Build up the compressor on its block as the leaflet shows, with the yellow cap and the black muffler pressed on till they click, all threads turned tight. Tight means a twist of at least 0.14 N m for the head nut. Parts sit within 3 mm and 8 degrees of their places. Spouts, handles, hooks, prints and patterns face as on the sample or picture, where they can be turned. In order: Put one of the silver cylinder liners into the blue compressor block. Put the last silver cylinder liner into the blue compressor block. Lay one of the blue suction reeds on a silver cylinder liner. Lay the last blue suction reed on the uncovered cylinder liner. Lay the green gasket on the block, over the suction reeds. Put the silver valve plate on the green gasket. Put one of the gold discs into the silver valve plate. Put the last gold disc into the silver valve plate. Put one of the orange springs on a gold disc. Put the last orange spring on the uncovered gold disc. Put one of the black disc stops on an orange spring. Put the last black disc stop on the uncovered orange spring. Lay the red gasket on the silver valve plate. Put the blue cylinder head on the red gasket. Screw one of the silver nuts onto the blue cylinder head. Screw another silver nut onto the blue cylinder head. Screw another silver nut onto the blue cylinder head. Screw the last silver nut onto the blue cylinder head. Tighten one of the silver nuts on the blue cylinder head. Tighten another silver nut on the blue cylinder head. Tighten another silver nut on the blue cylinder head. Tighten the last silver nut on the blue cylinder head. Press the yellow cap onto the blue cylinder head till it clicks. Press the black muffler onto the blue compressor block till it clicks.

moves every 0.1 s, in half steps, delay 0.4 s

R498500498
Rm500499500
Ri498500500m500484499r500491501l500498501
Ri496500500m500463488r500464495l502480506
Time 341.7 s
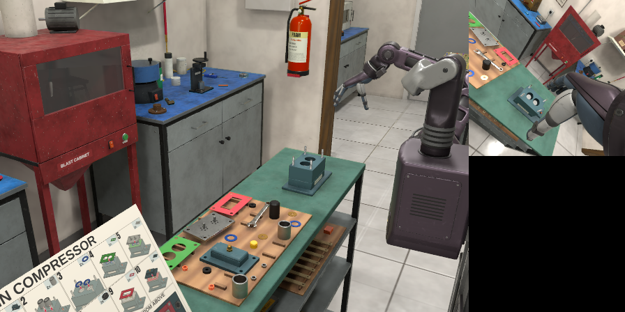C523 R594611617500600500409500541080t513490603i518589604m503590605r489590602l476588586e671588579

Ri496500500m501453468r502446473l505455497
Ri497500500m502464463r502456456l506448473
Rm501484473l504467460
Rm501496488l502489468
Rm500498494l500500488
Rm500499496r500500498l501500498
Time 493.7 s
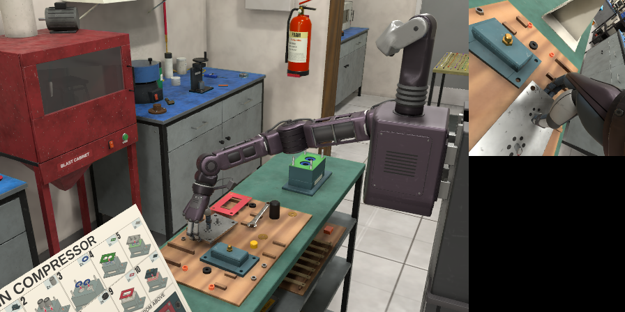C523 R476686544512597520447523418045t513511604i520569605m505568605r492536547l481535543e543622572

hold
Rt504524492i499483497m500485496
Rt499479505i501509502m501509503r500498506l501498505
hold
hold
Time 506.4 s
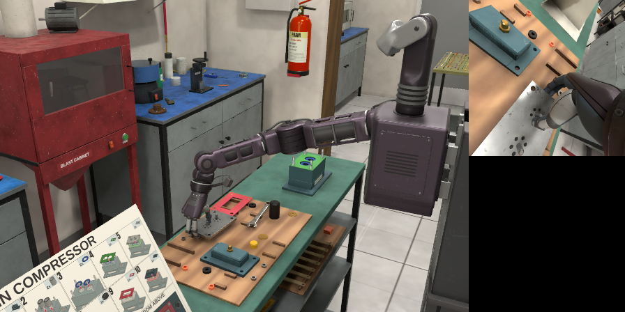C523 R475686550517595525445530422052t513507605i520572606m506572605r492534556l482533550e541621568

hold
Rt500504500i500501499m500498500r500500499
Rt501510500i500498500m500495500r500500498l501500498
Rt501516498i500495499m500493499r500500497
Rt500511499i500496500m500495499
Rt500508500i500497500m500495500r500500498l501500498
Rt500512499i499495500m499492499r500500498
Rt501520497i499490500m499488498r500500498l500500498
Rt501524495i499489499m499487497r500500498l500500498
Rt502525495i500488499m500486497r500500498l500500498
R502498500502502500500r500500498
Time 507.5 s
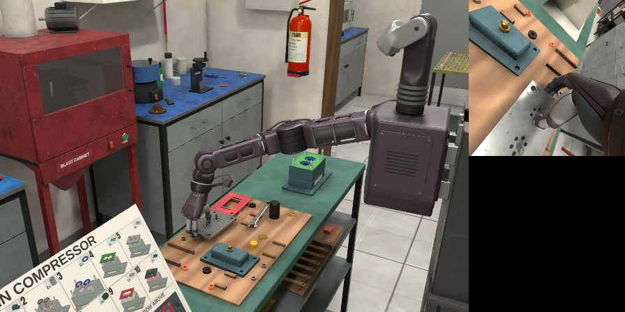C523 R475686550517595525445530422048t513509605i520571605m505570605r492534552l483533547e541621568

Rt501524495r500500498l500501498
Rt501522496i499489499r500501498
Rt501520497i499490499m499487498
Rt501519497i499491499m500488498l500501499
Rt500518497i499492499m500489498r499501499
Rt500517497
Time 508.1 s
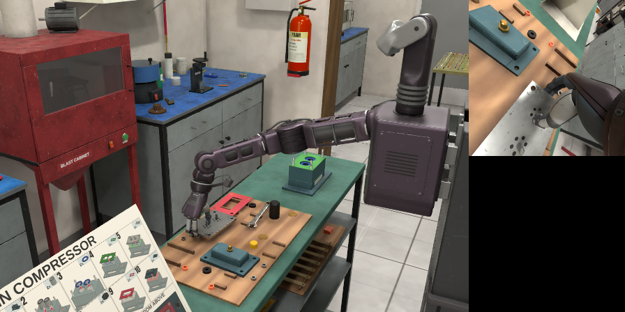C523 R475686550517595525445530422047t513510605i520570605m505570605r492534548l482534544e542621569

Rt500516498l500501499
Rt501517497r500501499
Rt501525495i499488499m499485497
Rt501526495
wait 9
R500496496
hold
hold
R502496498
hold
hold
hold
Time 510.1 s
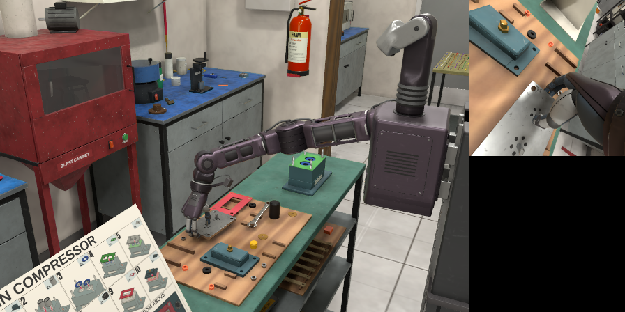C523 R475686550517595525445530422047t512511605i519570605m505570605r492536547l482535542e542621569

hold
hold
hold
hold
R502494498
hold
hold
hold
R502492496
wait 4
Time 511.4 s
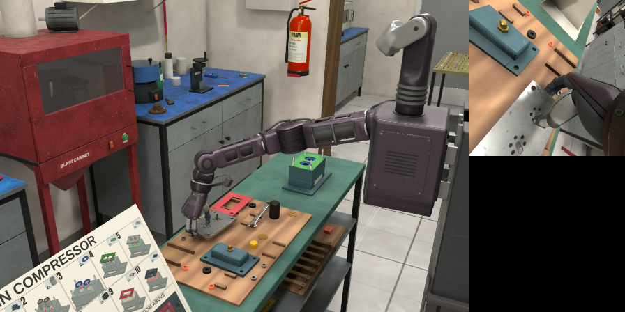C523 R475686550517595525445530422047t512511605i519571605m505570605r492536547l482535542e542621569

hold
hold
hold
hold
R504496498
R504498498
R502500498
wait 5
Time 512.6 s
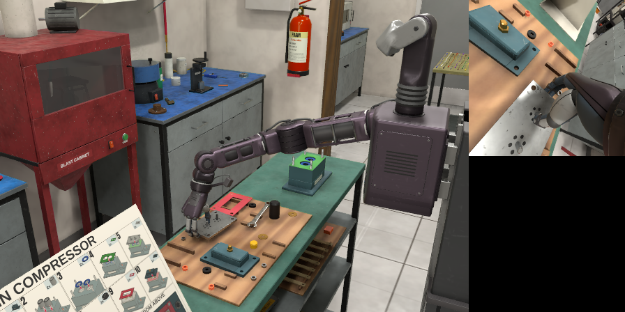C523 R475686550517595525444530422047t512511605i519571605m505570605r492536547l482535542e542621569

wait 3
Rt500514498i500493499m500491498
Rt500501500i500499500m500499500
Rt500498500i500502500m500502500
Rt500496500i500504500m500504500
hold
hold
R502500498t500498500i500499500m500499500r500499502l500499501
Rm500499500r500498505l500498504
Rr500500504l500499503
Rt501500500r500499502l501499505
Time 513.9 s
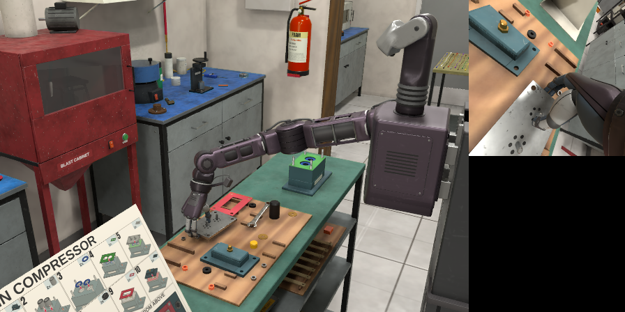C523 R475686550517595525445531422055t512507605i519575605m505574605r492536547l482535542e541621568

Rr500500502
Rl500499503
R502500498500504500500
R500502496500508500500r500500502l500500501
Rl500500501
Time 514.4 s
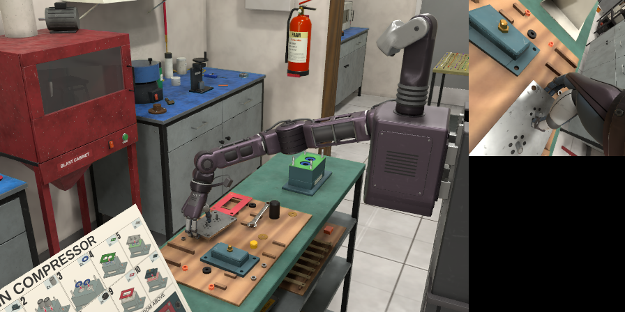C523 R475686550517595525445531423055t513506605i519574605m505573605r492534551l482533548e541621568

Rr500500502
hold
hold
hold
hold
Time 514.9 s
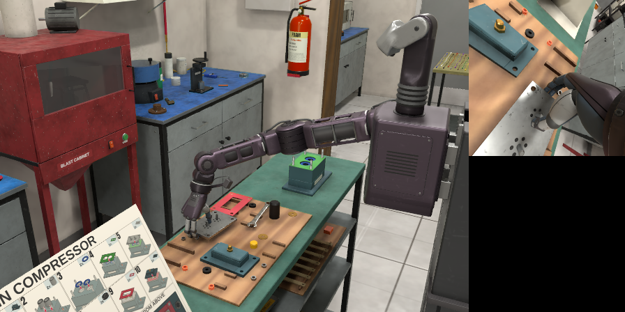C523 R475687550518595524442531424055t513506605i519574605m505573605r492534555l482533550e541621568

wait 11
Rt500504500i500494500m500495500
hold
Rt500504500i500494500m500495500
Ri500499500m500499500
Rt500510499i500495500m500496499r500500499l501500499
Rt501518498i500492499m500493498r500500498l501500498
Rt501519497i500490499m500491498
Rt501520497i499488499m500489498r500500498l501500498
Rr500500498l501500498
Rr500500498
Rt500519497r500500498l500500498
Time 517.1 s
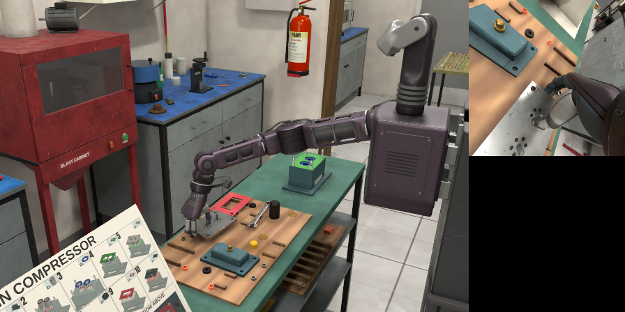C523 R475687550518595524442530424048t513509604i520570605m505570605r492534553l482533548e541621568

hold
Rr500500498l500500498
hold
Rr500500498l500501498
hold
hold
Rr499501499l500501499
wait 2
R502496498
Rt499519497r500501499
hold
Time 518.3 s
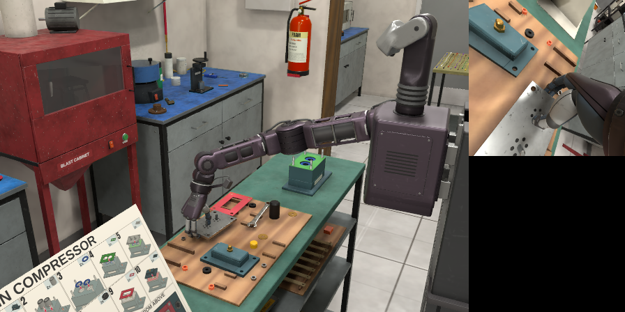C523 R475687550518595524442530424047t513510604i520569605m505570605r491535547l482535543e542621568

R502494498
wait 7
R502496498
R502498498t500514499i500492500m500492499
Rt500505500i500497500m500497500
Rt500499500i500501500m500501500
Rt500497500i500503500m500503500
Rt500496500i500505500m500505500
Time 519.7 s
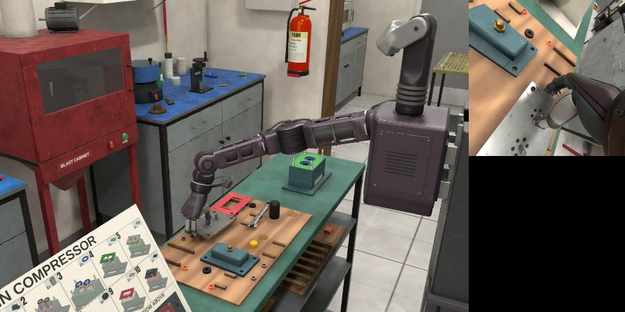C523 R475687550518595524442530424047t513510604i520569605m505570605r491536547l482535543e542621569

hold
Rt500497500i500502500m500502500r500499501l500500501
Rr500498503l501498502
Rt500499500r500499505l500499504
Rl500499503
Rr500500502
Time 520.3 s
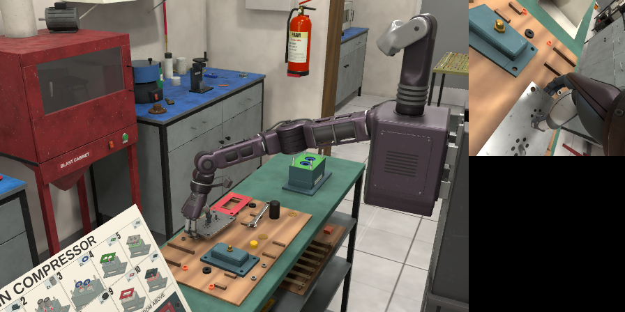C523 R475686550518595524442530424058t513505605i520575605m505575605r491535547l482535543e541621568

Rr500501503l501500504
hold
hold
R502478498r500500501l500500501
R502460500
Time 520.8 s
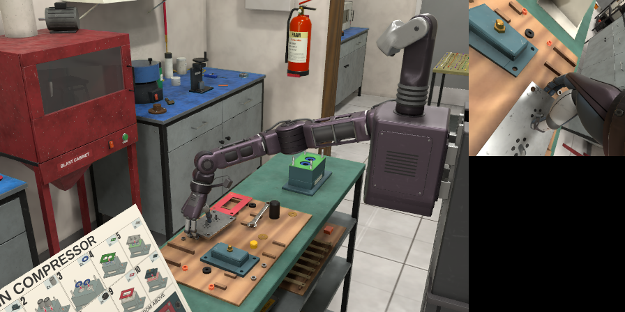C523 R475686550518595524442531424058t512504605i520575605m505575605r492534552l482533547e541621568

R507454508494500504500r500499501
R513462515489500509500e520482559
R522476523483498513500
R526486526479498513500
R526490530479498515500
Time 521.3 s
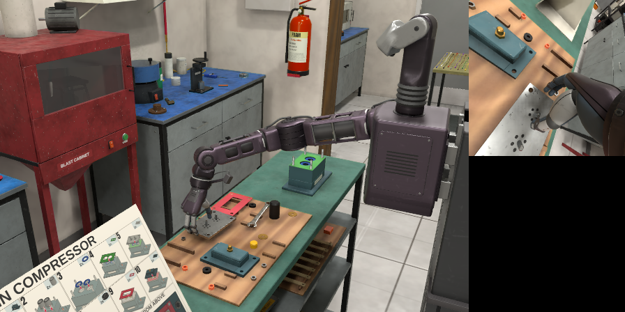C523 R475681550517596523442529424058t512504605i520575605m505575605r492535555l482533550e542618573

R524490530479498515500
R520492525483498513500
R515496517487498509500
R509498507
hold
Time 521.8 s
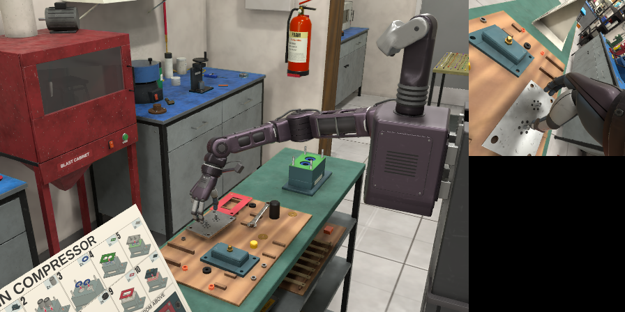C523 R480677557505600508441509420059t512504605i520575605m505575605r492534555l482533550e553620590

hold
hold
hold
Ri500501500m500499500
Rt500497500i498504500m499489497
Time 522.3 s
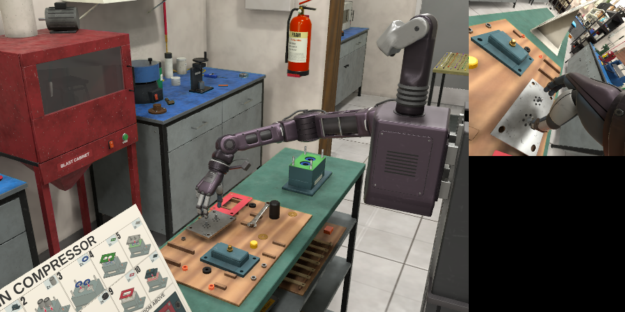C523 R482676559501600502441502419059t512504605i520575605m505575605r492534555l482533550e557621593

Rt500492500i495510500m499471484
Rt500488499i494512499m499466469
Rt500489499i495509498m500474465
Ri498504499m500490475
Ri498502499m501497487
Ri499502499m501499494
hold
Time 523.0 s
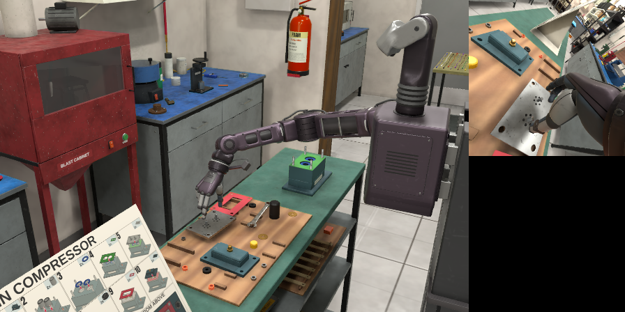C523 R482676559501600502441502419057t512494604i515586605m504543583r492534555l482533550e557621593

Rt500509501i500491501
hold
Rt500508501i500491501
Rt500506500i500494500
Rt500503501i500496501
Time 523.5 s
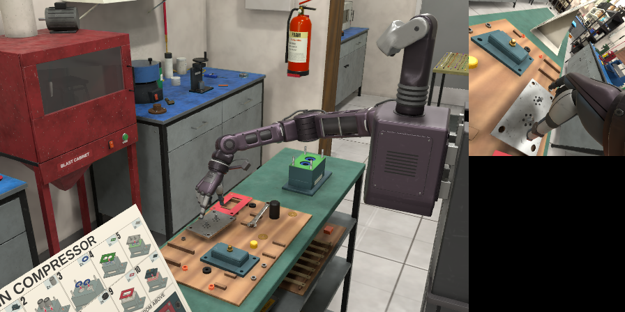C523 R482676559501600502441502419060t512490603i513589604m505536563r492534555l482533550e557621593

Rt500509501i500490501m500500499r500500499l500500499
Rt500503500i500496500r500499500l501500500
Rt500510500i500490500m500500498r500500499l500500499
Rt500498499i500505499m500500501r500500501l500500501
Rm500500501
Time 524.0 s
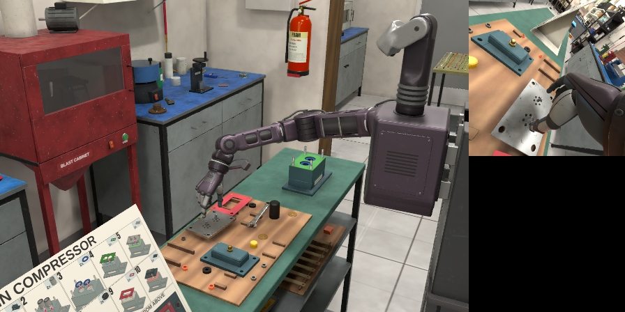C523 R482676559501600502441502419042t513501605i513576605m505536563r492534555l482533550e557621593

hold
hold
hold
hold
hold
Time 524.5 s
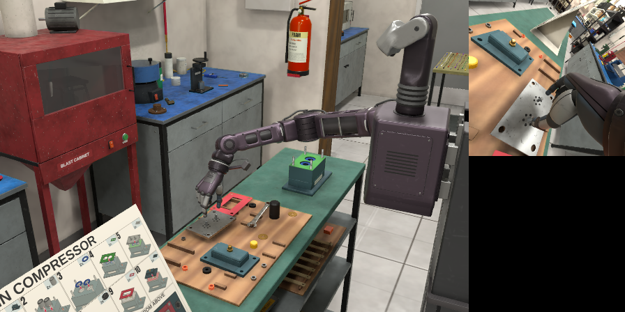C523 R482676559501600502441502419038t513505605i513574605m505536562r492534555l482533550e557621593

hold
R502500496
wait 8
R500510498
R498522498
R498530498498500500500
R498530498
R500528498500498502500
R500522500500498502500
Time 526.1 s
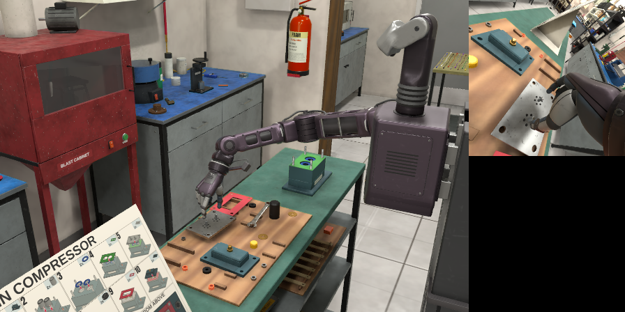C523 R482678559501600502441502419040t513503604i513576605m505536562r492534556l482533550e557623592

R500512500
hold
hold
hold
hold
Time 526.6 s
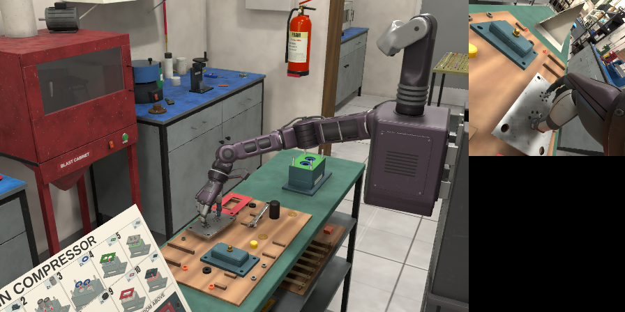C523 R481685560500600500442501419040t513503604i513576605m505536562r492534556l482533550e556626590

hold
hold
hold
hold
hold
hold
hold
hold
hold
hold
R502498496
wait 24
Rt500506500i500493500
hold
Rt500506500i500493500
Rt500500501i500498500
Rt500507500i500491500m500500499r500500499l500500499
Rt501516499i501483499m500500497r500500497l501500498
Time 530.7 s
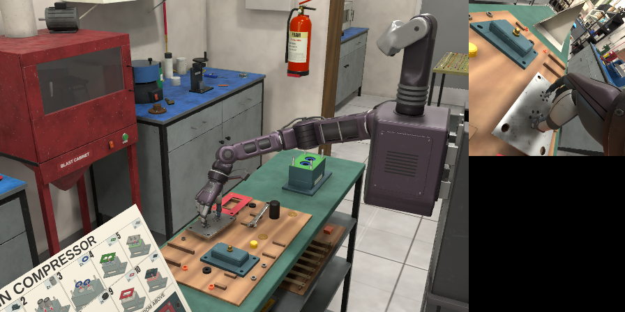C523 R481685559500600500442500419035t513507604i513572605m505536562r492534556l482533550e556626590

Rt502522497i502478497
Rm500500497l501500498
Rt501521497i502478497m500500497r500500498l501500498
Rr500500498
Rm500500497r500500498l500500498
hold
Rt502521497m500500497r500500498l500500498
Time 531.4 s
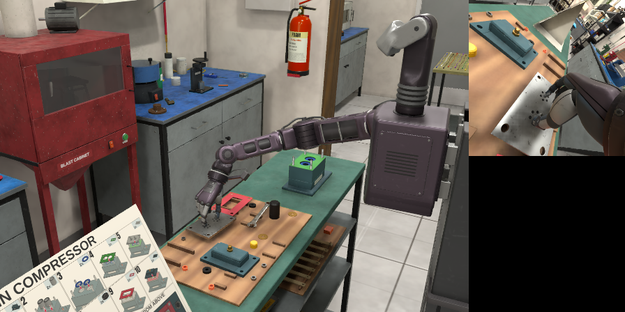C523 R481685559500600500442500419032t512509605i512570605m505536559r492534553l483533548e556626590

hold
hold
Rm500501499r500501498l500501498
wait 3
Rm500501499r499501499l500501500
Rt501513499i502487499r500501500
Rt500502500i500498500m500499500r500500501l500499500
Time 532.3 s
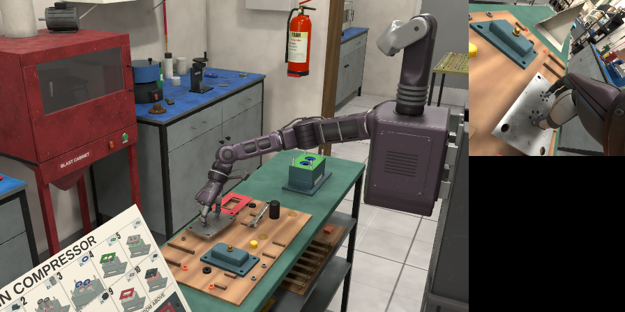C523 R481685559500600500442500419033t512509605i512570605m505538553r492535547l482535543e556626590

Rt500498500i500502500m500499501r500499500l500499500
Rt500496500i500504500
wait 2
Rm500500503r500500502l500500502
R502498496t501500500m500500505r500500505
Rt501500500m500500505r500500504l501499505
Ri501500500m500500505
Rm500500504r500500502l500500503
R502500498l500500501
Rr500500502l500500502
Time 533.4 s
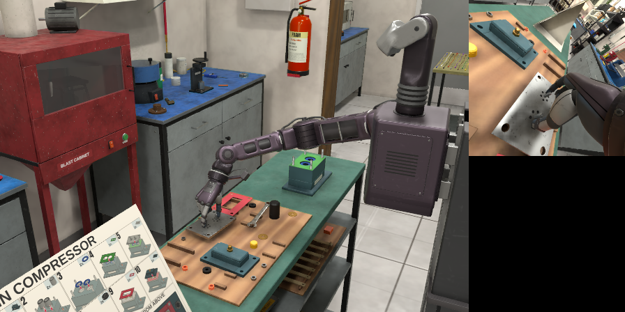C523 R481685559500600500442500419039t512504605i512574605m505537557r492534551l481534545e556626590

Rm500500501r500500502
hold
hold
Rr500500501
hold
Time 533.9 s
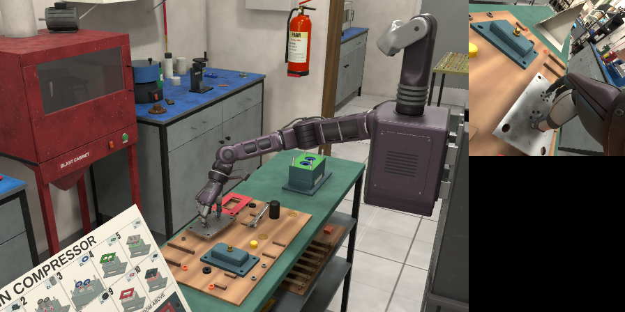C523 R482685559500600500442500419039t512504605i513574605m505537562r492534554l482533550e556626590

hold
hold
R502498498
hold
R500498500
R500498498
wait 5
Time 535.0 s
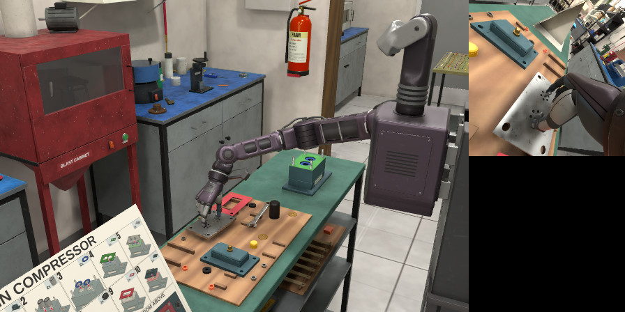C523 R481685560500600500442500419039t512504605i513574605m505537562r492534556l482533550e556626590

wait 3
Rt500504500i500495500
hold
Ri500495500
R502498498t500503500i500501500
Ri500495500
Rt501511499i501487499m500500498r500500498l501500498
Rt502518498i502478498m500500497
Rt502520497i502477497r500500497
Rt501522496i502476496m500500497l501500498
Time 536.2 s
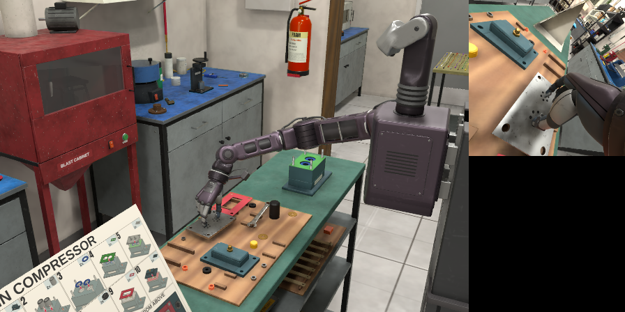C523 R482684560500600500442500419034t512508605i513573605m505537562r492534556l482533550e557626590

Rm500500497r500500498
Rr500500498l500500498
Rt501521497m500500497r500500498l500500498
hold
Rm500500498r500500498l500500498
Rt501522497m500500498r500500498
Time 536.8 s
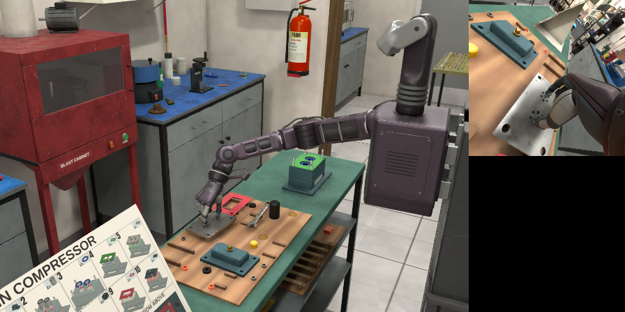C523 R482685560500600500442500419032t513509604i513570605m505537557r492534552l483533547e557626590

hold
hold
Rm500501499r500501499l500501499
hold
hold
hold
Rr499501499l500501499
R502496498
hold
R500496498
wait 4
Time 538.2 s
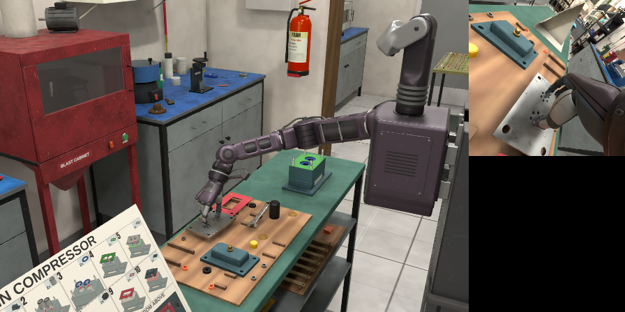C523 R482684560500600500442501419033t512509605i513570605m505538553r491535547l482535543e557626591

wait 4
R502496498t501512499i500487499
Rt500501500i500499500
Rt500498500i500502500
Rt500496500i501504500
Rt500496500i500504500
hold
Rt500498500m500499504r500498502l500499501
Rm500499506r500499505l500498504
Rm500499506r500500504l500499503
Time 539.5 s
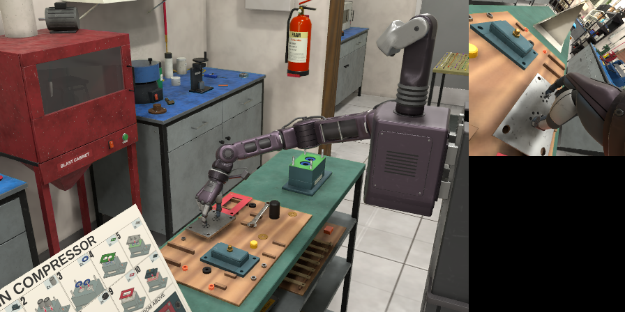C523 R482684560500600500442500419037t512506605i513573605m505538553r491535547l482535543e557626591

Rm500500505r500500503l501499505
Rm500500504r500500502
Rt500501500l501500503
Rr500500502
Rl500500501
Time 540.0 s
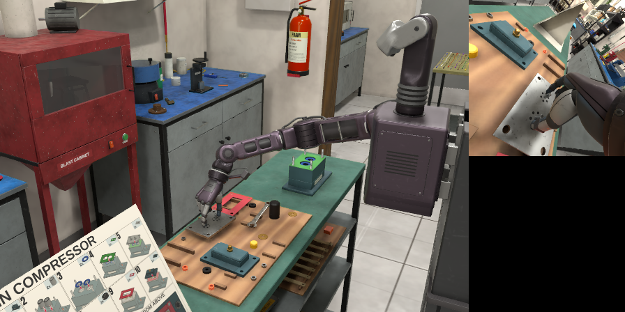C523 R482684560500600500442500419040t512503605i513575605m505537559r491534551l481533546e557626591

Rr500500502l500500501
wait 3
R500500498
R498500498
R498500498500498500500
hold
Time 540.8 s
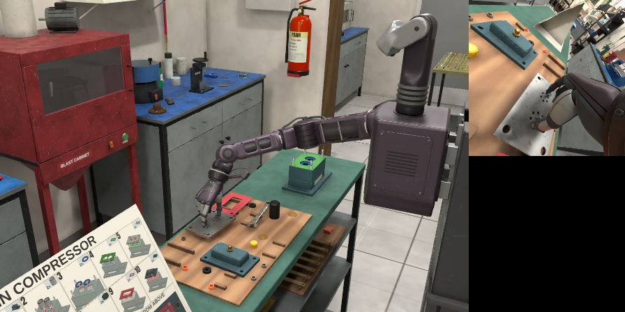C523 R482684560500600500442500419040t513504605i513575605m505537562r491534555l482533550e557626591

hold
hold
hold
hold
hold
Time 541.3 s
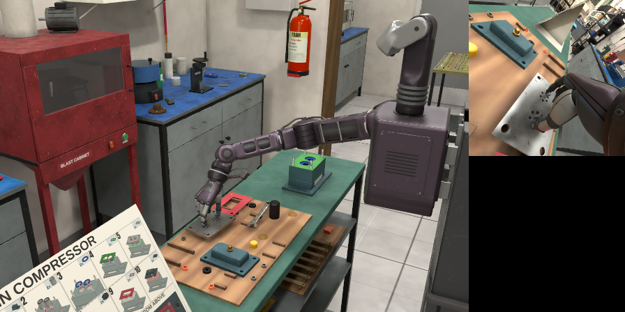C523 R481684560500600500442500418040t513504605i513575605m505537562r491534555l482533550e556626590

hold
hold
hold
R500498498
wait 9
R502500498
hold
R502500498
hold
hold
hold
hold
hold
hold
hold
hold
R502496496
hold
hold
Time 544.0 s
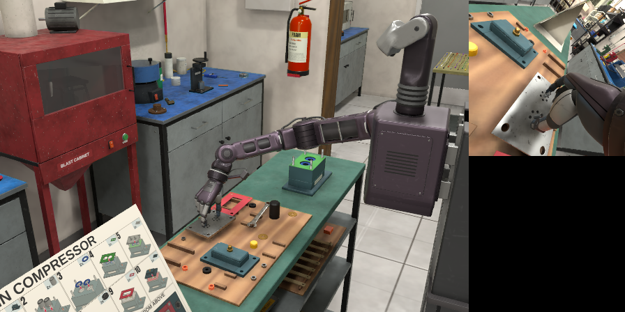C523 R481684560500600500442500418040t513504605i513575605m505537562r491534555l482533550e556626590

hold
R500500498
hold
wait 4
R502500496
R502500496
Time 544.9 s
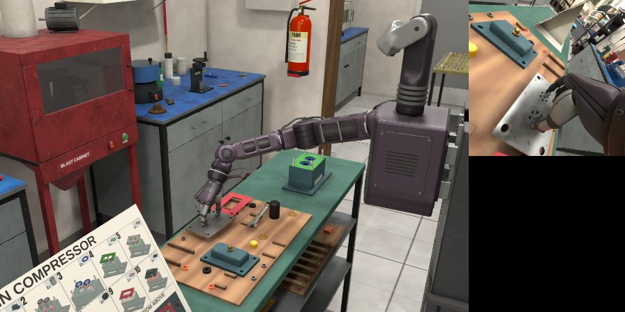C523 R481684560500600500442500418040t513504605i513575605m505537562r491534555l482533550e556626590

hold
hold
hold
hold
hold
hold
hold
hold
hold
hold
hold
hold
hold
hold
hold
R500500498
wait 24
R502498496
hold
R502498498
hold
hold
hold
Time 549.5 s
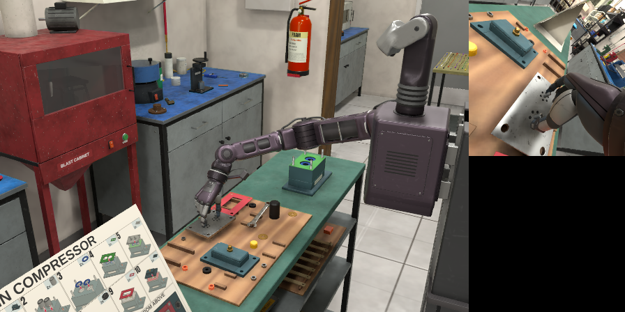C523 R481684560500600500442500418040t513504605i513575605m505537562r491534555l482533550e556626590

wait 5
Rt500504500i499495500
hold
Ri500495500
Rt500503500i500501500
Ri500496500
Rt501512499i501486499m500500498r500500498l500500499
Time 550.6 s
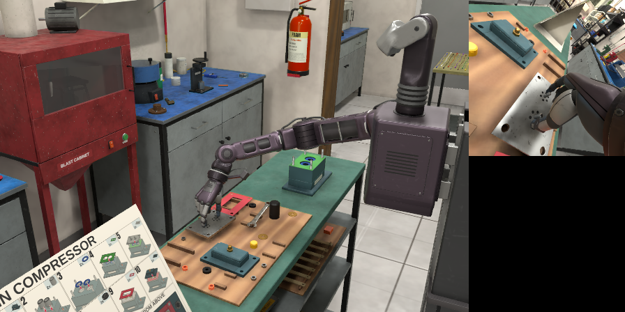C523 R481684560500600500442500418037t513505605i513573605m505537562r491534555l482533550e556626590

Rt501521498i502477497m500500497l501500498
Rt502523497i503475496r500500498
Rt502525496i503474495m500500497r500500498l501500498
Rm500500497r500500498l501500498
Rr500500498
Rm500500497r500500498l500500498
hold
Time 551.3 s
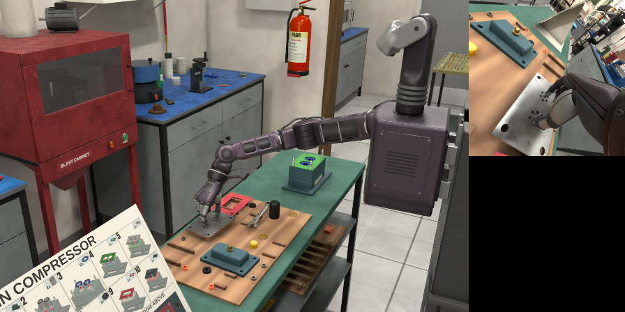C523 R481684560500600500442500418032t513508605i513570605m506537559r491534553l482533548e556626590

Rt501525495m500500498r500500498l500500498
Rm500500498r500501498
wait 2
Rt501524496m500501499r500501498l500501499
Rt501523496i502476495
Rt501522497i502477496
Rt500519497i501481497r500501499
